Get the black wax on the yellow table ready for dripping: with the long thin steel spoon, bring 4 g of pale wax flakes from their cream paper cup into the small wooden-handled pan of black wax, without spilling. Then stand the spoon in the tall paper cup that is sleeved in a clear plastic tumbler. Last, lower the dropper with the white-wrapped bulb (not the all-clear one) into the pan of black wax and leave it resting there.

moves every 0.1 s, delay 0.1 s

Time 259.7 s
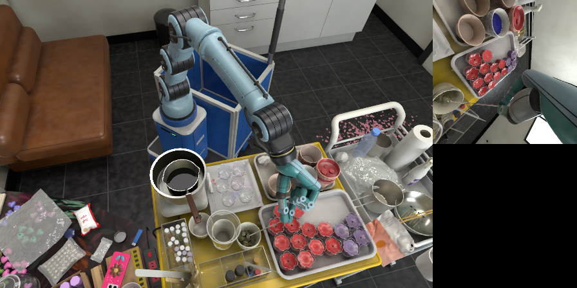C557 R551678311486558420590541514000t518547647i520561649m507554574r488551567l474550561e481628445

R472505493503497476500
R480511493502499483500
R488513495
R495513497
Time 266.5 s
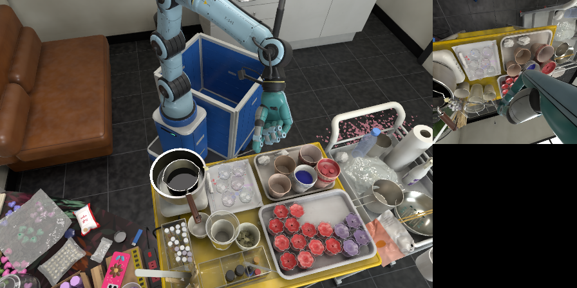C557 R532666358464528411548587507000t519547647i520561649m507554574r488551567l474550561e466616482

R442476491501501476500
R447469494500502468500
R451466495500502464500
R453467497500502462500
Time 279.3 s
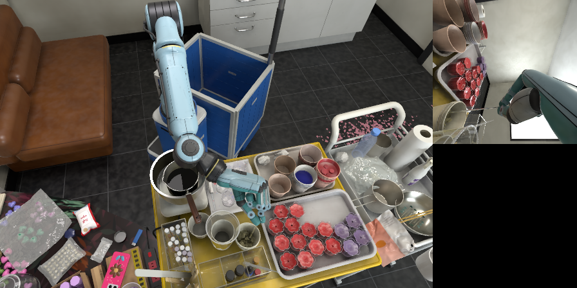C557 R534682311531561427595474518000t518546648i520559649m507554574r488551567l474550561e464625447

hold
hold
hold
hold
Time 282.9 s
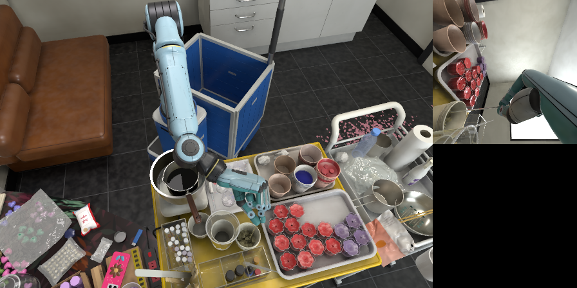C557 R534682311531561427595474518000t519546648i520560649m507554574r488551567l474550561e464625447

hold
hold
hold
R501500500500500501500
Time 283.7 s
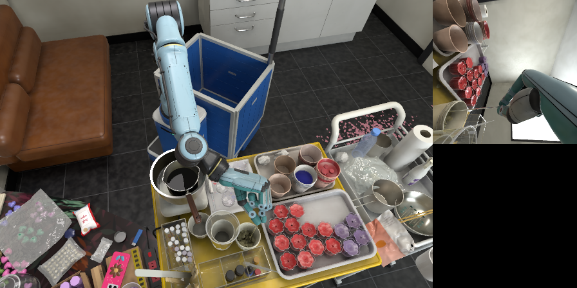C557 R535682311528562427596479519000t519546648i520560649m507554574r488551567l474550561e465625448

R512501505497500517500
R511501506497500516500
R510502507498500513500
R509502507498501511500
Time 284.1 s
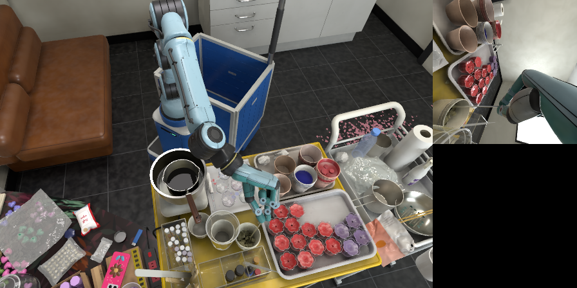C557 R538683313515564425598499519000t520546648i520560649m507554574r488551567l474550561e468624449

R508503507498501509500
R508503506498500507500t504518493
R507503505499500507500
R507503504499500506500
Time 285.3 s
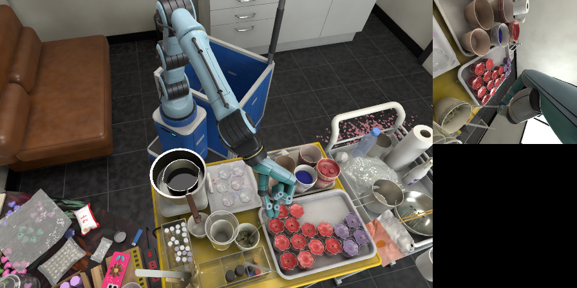C557 R544686317498562421595526518000t519546648i520560649m507554574r488551567l474550561e473624452

R506506501499500508500
R506505501499500508500
R506504501498500508500
R507504501498500507500
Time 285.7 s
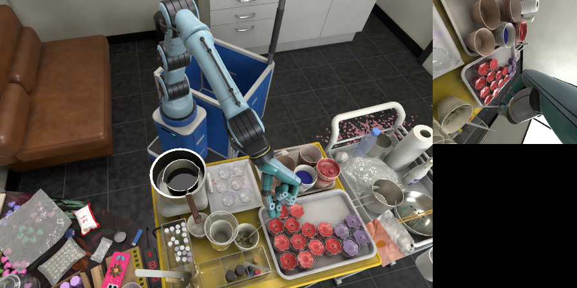C557 R546688317493560420592535518000t519547648i520560649m507554574r488551567l474550561e476624451

R508503501498500507500
R508502501498501507500
R508502501498501507500
R508502501498500507500
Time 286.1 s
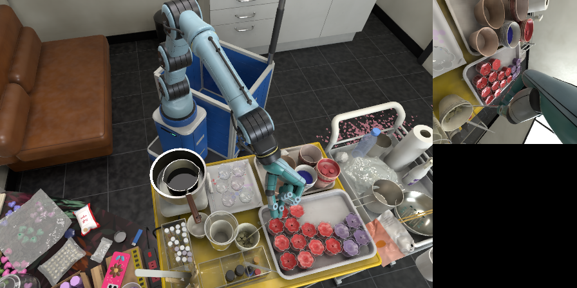C557 R548689318488557419589542517000t520546648i520560649m507554574r488551567l474550561e478625451

R508503502498500508500
R508503502498500508500
R509504502498500508500
R509504502499500508500
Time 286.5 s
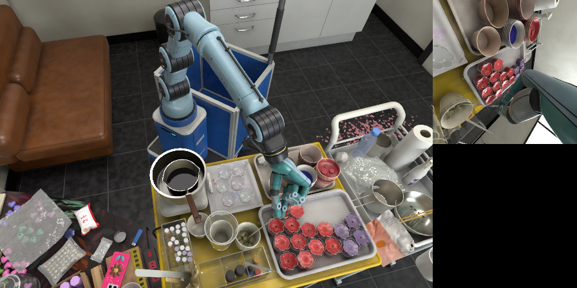C557 R551690318483554418585550515000t520546648i520560649m507554574r488551567l474550561e481626450

R509504501498500509500
R509504501498500509500
R509505502498500509500
R509505501498500509500
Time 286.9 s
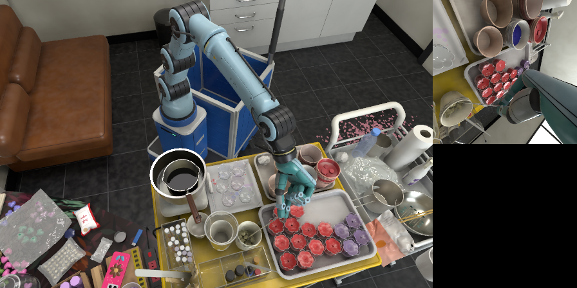C557 R553691318478551417580558515000t520546648i520560649m507554574r488551567l474550561e484627449

R510506502498500510500
R512508502497500512500t503518493
R513511502496500515500
R515513502496500518500
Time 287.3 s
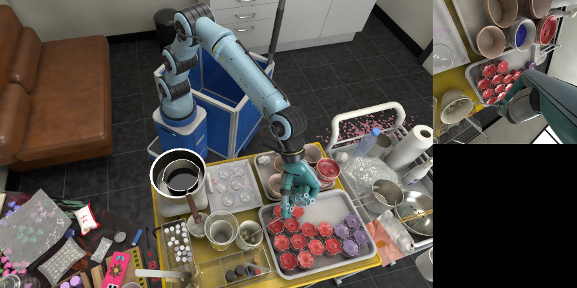C557 R556693319473546415573567513000t520546648i520560649m507554574r488551567l474550561e488629448

R516514501495500519500
R517510501495501519500
R516499499496501516500
R514488498497501513500t502518493
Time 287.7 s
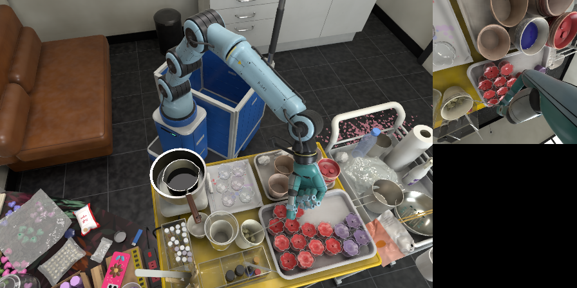C557 R561697319465536413558581510000t520546648i520560649m507554574r488551567l474550561e496633445

R510486498498500508500
hold
hold
hold
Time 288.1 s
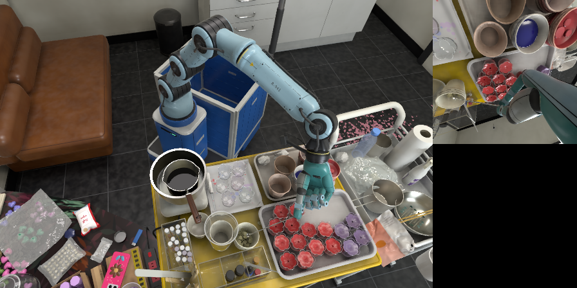C557 R564694318461529413548587508000t520546648i520560649m507554574r488551567l474550561e502636443

hold
R500499500
hold
hold
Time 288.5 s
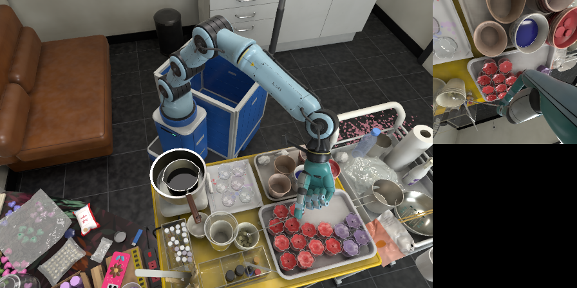C557 R564693318461529413548587507000t520546648i520560649m507554574r488551567l474550561e502636443

R490489497502500491500
R480479494505500481500
R470469491506501474500
R468468490507500471500
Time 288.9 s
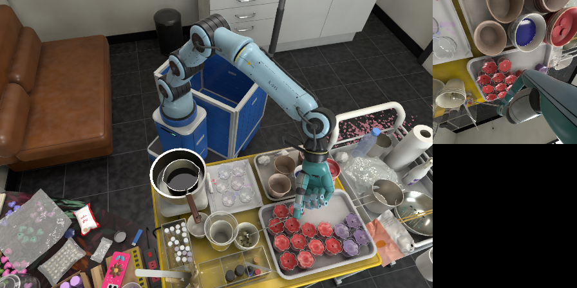C557 R562691318463533413555583509000t520546648i520560649m507554574r488551567l474550561e498634444

R467469490507500470500
R466472490507500471500t501518493
R465478490506500472500
R464484490506500474500
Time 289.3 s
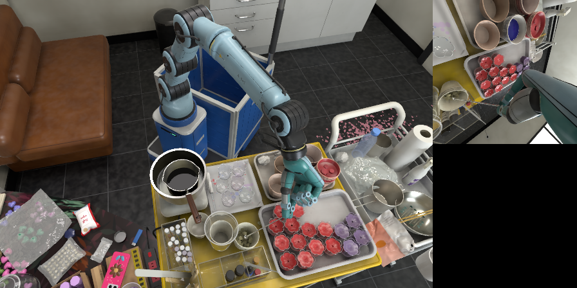C557 R553682315476550417578561514000t519546648i520560649m507554574r488551567l474550561e485628446

R463490491506500475500
R463494491505500476500
R464496491505500477500
R467498492504500479500
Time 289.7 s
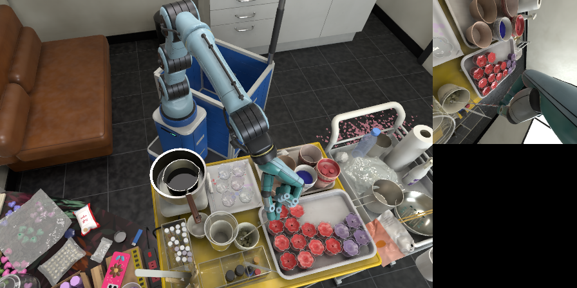C557 R542679312492560421592536518000t519547648i520560649m507554574r488551567l474550561e475625448

R472500493504500483500
R478504495503500487500
R484507496502500490500
R489508498501500492500
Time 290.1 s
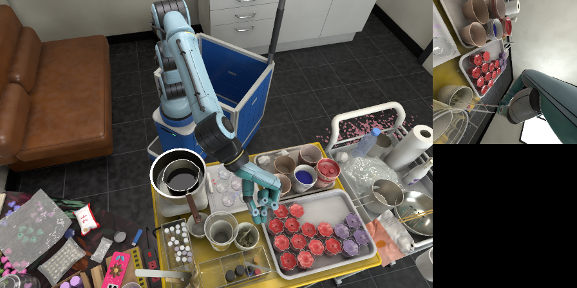C557 R533679310505564424597515519000t519547648i520560649m507554574r488551567l474550561e469624448

R493508499502500490500
R498507500503500488500
R502504500503500488500
R506502501502500491500
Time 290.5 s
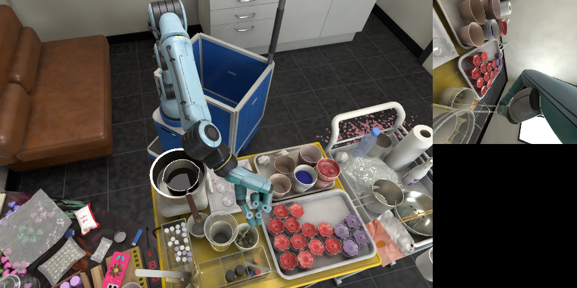C557 R531681309512565425598504519000t518547647i520560649m507554574r488551567l474550561e467625448

R509501502501500494500
R511501502
R511501503500500497500
R511501503
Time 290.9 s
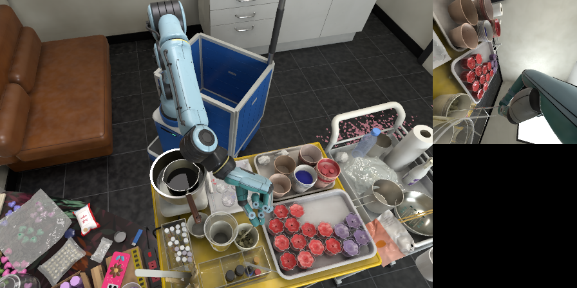C557 R533682310517565426598495519000t517547647i520560649m507554574r488551567l474550561e466625447

hold
hold
R501499500
Rt506518493
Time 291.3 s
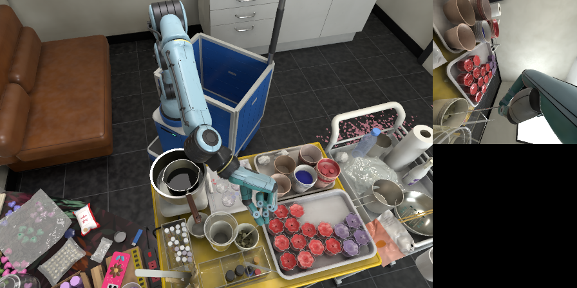C557 R536682311518565426598494519000t517547647i520560649m507554574r488551567l474550561e467625447

hold
hold
hold
hold
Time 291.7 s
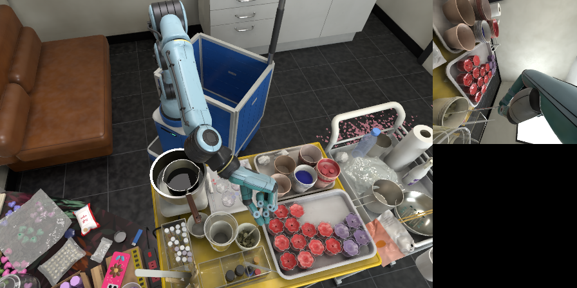C557 R536682311518565426598494519000t517547647i520560649m507554574r488551567l474550561e467625447

hold
hold
hold
hold
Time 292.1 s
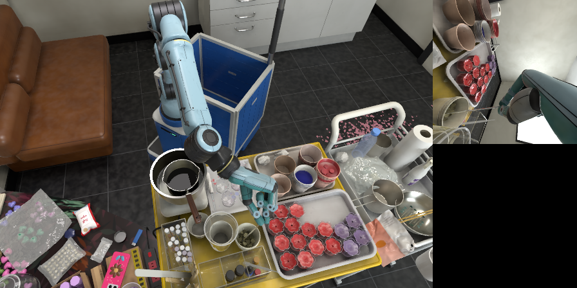C557 R536682311518565426598494519000t517547647i520560649m507554574r488551567l474550561e467625447

hold
hold
hold
hold
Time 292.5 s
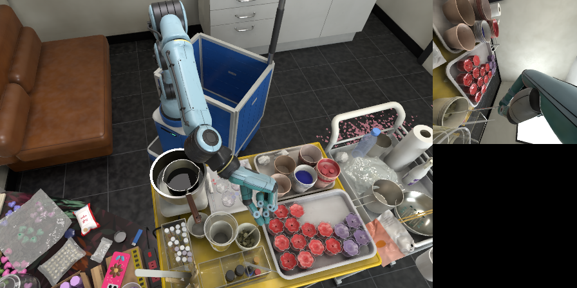C557 R536682310518565426598494519000t517547647i520560649m507554574r488551567l474550561e467625447

hold
hold
hold
hold
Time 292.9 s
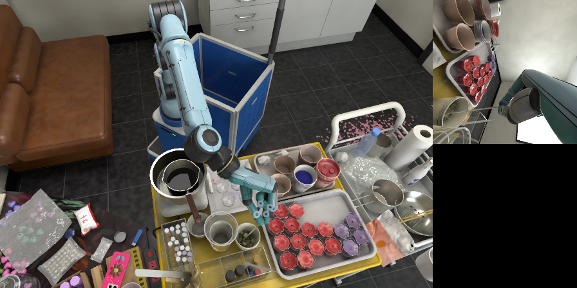C557 R536682311518565426598494519000t517547647i520560649m507554574r488551567l474550561e467625447

hold
hold
hold
hold
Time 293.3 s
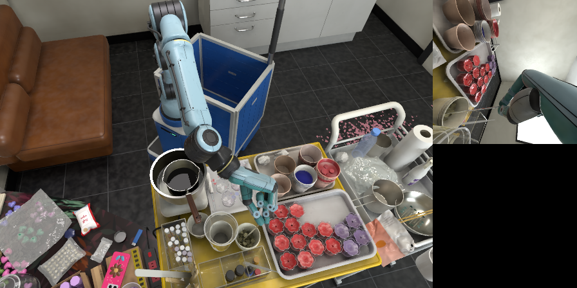C557 R536682311518565426598494519000t517547647i520560649m507554574r488551567l474550561e467625447

hold
hold
Rt507517493
hold
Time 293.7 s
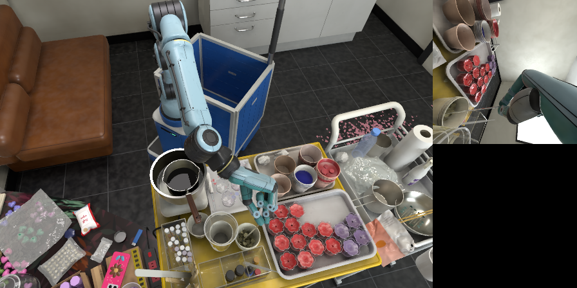C557 R536682311518565426598494519000t517547647i520560649m507554574r488551567l474550561e467625447

hold
hold
hold
hold
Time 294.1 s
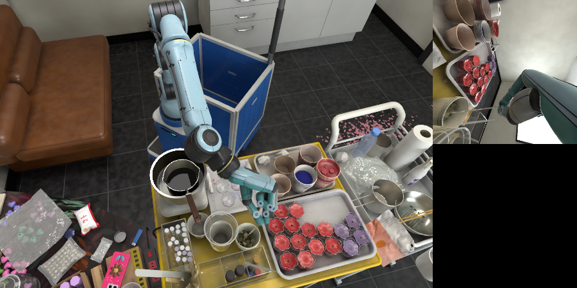C557 R536682311518565426598494519000t518547647i520560649m507554574r488551567l474550561e467625447

hold
hold
hold
hold
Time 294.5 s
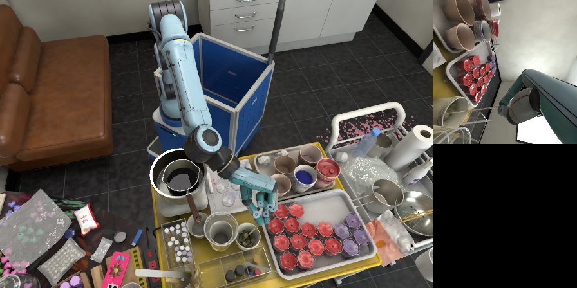C557 R536682310518565426598494519000t518547647i520560649m507554574r488551567l474550561e467625447

hold
hold
hold
hold
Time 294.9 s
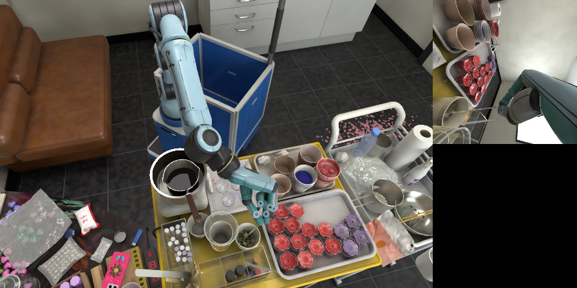C557 R536682311518565426598494519000t518547647i520560649m507554574r488551567l474550561e467625447

hold
hold
hold
hold
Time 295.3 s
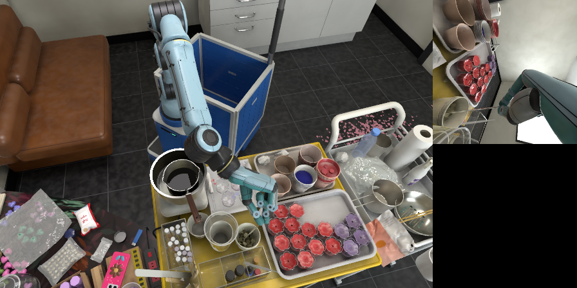C557 R536682310518565426598494519000t518547647i520560649m507554574r488551567l474550561e467625447

hold
hold
hold
R501500496501509506500
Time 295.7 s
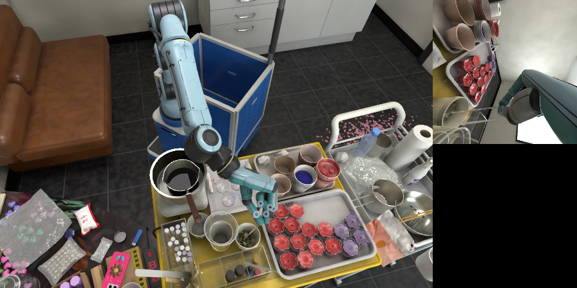C557 R536682311518565426598494519000t518547647i520560649m507554574r488551567l474550561e467625447

R502500492501517512500
R503500489501522513500
R503500488500524510500
R503499489500523506500
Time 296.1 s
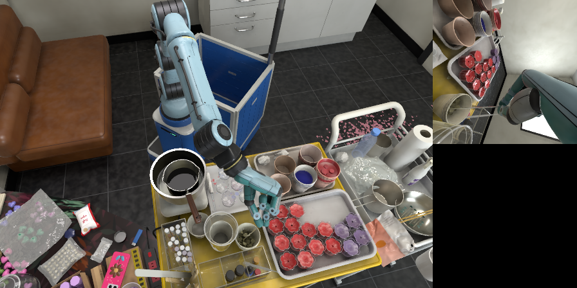C557 R536683308502567426600503505000t519547647i520560649m507554574r488551567l474550561e470625448

R504500490499522503500
R504501491499522502500
R504502491499522501500
R504501491499521501500
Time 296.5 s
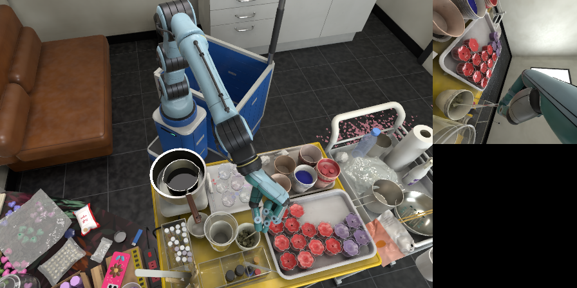C557 R535683305480567429598509480000t519547647i520560649m507554574r488551567l474550561e474625448

R503501491499521501500
R502501491500521502500
R500501491500522502500
R500501491500522502500
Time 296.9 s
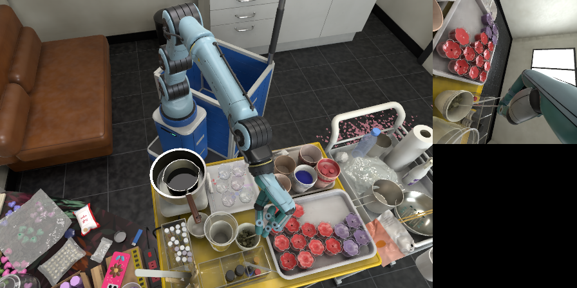C557 R536684303463567436590510458000t519547647i520560649m507554574r488551567l474550561e479627446

R499501491500522503500
R499500491500522503500
R499501491501522503500
R499501490502522503500
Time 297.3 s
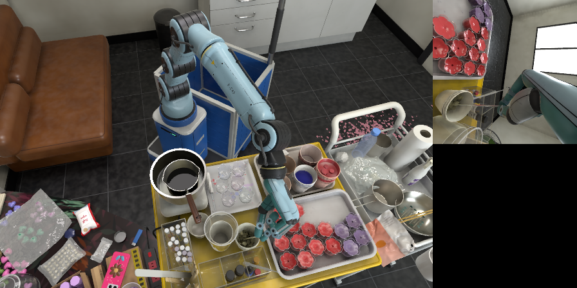C557 R535684300448567447578512438000t519547647i520560649m507554574r488551567l474550561e485631441

R500502490503522504500
R501503491503520505500
R502504493504517506500
R503504495504511505500
